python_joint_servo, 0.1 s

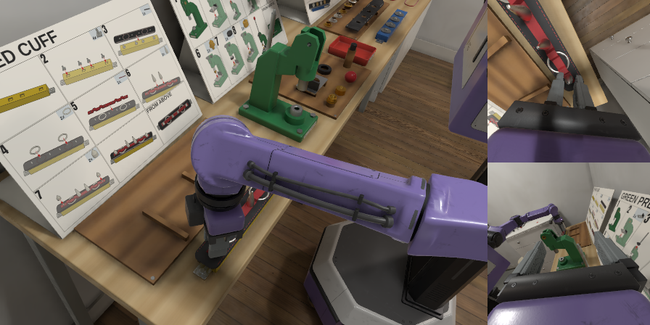R joints 126 39 35 88 61 -73 96, 563 -84 276, 2 100 -7, 98 -3 -22, 94. L joints 144 89 29 92 60 99 -167, 436 554 50, 1 0 -100, -67 75 0, 22. Torso joints 685. Camera 303 857 574, 23 -67 -71, -91 -41 10
right.servo_j([2.200, 0.680, 0.618, 1.535, 1.070, -1.272, 1.678])
right.gripper.move(0.094)
left.servo_j([2.510, 1.559, 0.508, 1.599, 1.046, 1.732, -2.909])
left.gripper.move(0.022)
torso.move(0.685)

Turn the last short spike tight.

left.servo_j([2.510, 1.557, 0.510, 1.598, 1.046, 1.734, -2.796])
left.gripper.move(0.029)
